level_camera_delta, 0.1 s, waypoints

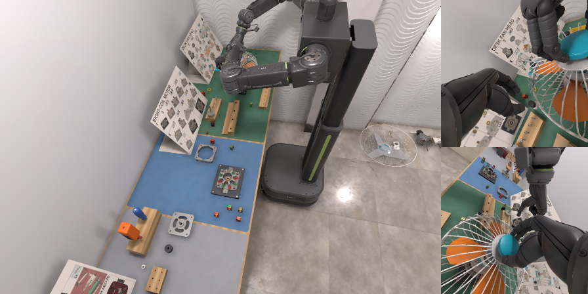R 20 879 1255, -1 100 -1, -63 -1 -78, 40, tips 13 12 105, 20 64 105, 6 64 105, -8 35 47, -18 35 43. L -67 897 1160, -8 100 1, 75 7 -66, 22, tips 12 -21 105, 20 -56 106, 6 -56 105, -9 -34 55, -18 -33 50. Base. Camera 1127, -8 82 57, 100 9 0

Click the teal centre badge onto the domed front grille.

R500503500502500500485t501519497i499490498m500490497r500500500l500500500 L500501501501500499501t500500500i501499500m500500500r500500500l500500500 B500500500
